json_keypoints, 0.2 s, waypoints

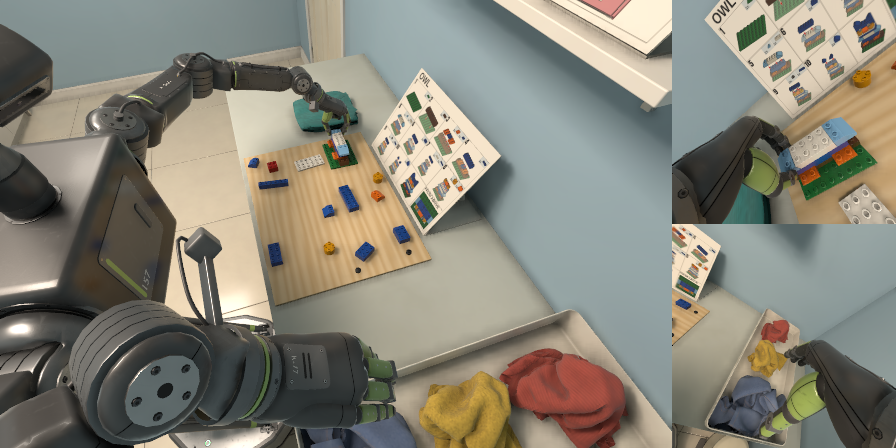R 370 -261 414, 0 0 -100, 100 0 0, 96, tips 15 -12 123, 21 106 124, 4 106 125, -13 107 122, -28 104 102. L 511 590 78, -1 0 -100, -100 -10 1, 26, tips 15 -25 124, 24 -65 125, 7 -66 125, -10 -43 56, -22 -42 51. Base. Camera 377 -349 820, 7 59 -80, 99 -16 -3
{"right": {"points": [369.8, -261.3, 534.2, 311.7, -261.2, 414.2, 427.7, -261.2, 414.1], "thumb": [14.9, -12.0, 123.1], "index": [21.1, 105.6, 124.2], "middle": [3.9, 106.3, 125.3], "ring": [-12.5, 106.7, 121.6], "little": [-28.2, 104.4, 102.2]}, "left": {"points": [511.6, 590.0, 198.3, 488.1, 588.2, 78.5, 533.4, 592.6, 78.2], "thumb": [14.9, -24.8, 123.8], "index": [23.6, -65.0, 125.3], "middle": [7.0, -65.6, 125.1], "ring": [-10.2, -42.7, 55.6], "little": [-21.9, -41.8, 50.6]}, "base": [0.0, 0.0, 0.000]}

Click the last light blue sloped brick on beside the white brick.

{"right": {"points": [370.0, -261.1, 534.1, 311.9, -261.0, 414.2, 427.9, -261.0, 414.1]}, "left": {"points": [511.9, 587.9, 191.1, 495.2, 587.9, 71.3, 525.9, 590.9, 71.0], "thumb": [18.4, -56.5, 112.0], "index": [20.6, -47.4, 119.1], "middle": [5.3, -51.4, 118.9], "ring": [-10.4, -43.0, 55.3], "little": [-21.5, -41.8, 50.6]}, "base": [0.0, -0.1, 0.000]}
